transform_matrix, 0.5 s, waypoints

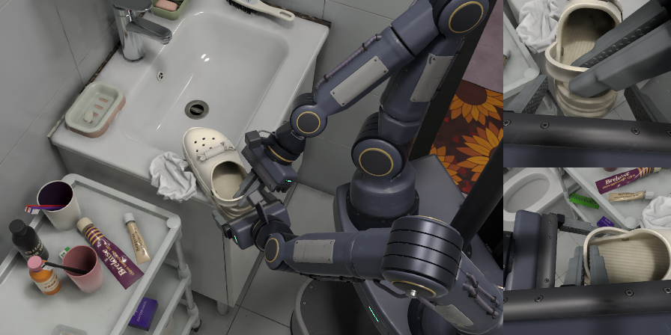R 370 -206 896, 65 15 -74, 18 -98 -4, 7. L 369 -219 845, 10 -83 -54, -99 -12 0, 100. Camera 579 364 1957, -20 -50 -84, -93 36 1
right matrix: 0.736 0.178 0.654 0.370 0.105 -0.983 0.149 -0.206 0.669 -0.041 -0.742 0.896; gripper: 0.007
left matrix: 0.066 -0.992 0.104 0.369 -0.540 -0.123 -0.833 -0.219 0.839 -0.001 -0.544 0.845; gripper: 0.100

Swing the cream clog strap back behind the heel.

right matrix: 0.756 -0.014 0.654 0.368 -0.037 -0.999 0.022 -0.282 0.653 -0.041 -0.756 0.924; gripper: 0.000
left matrix: 0.065 -0.992 0.105 0.364 -0.540 -0.124 -0.833 -0.177 0.839 -0.002 -0.544 0.874; gripper: 0.106
